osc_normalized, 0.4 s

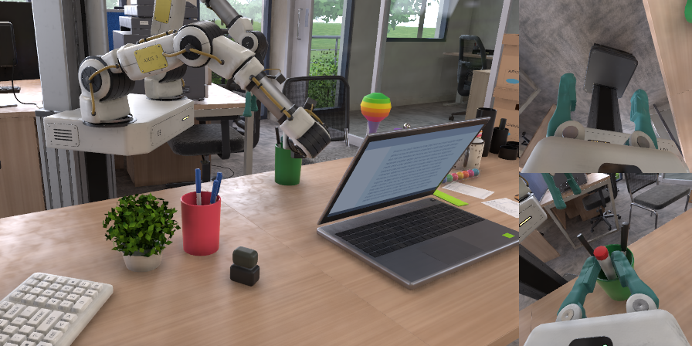R 502 -65 876, -34 91 -25, 94 35 -1, 15. L 351 120 906, 0 0 -100, 0 -100 0, 72. Camera 651 -1212 1171, -19 93 -32, 98 21 3

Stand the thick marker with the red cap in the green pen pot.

[0.003, 0.004, -0.018, 0.006, 0.003, 0.004, 0.08, 0.000, 0.000, 0.000, 0.000, 0.000, 0.000, -1.00]
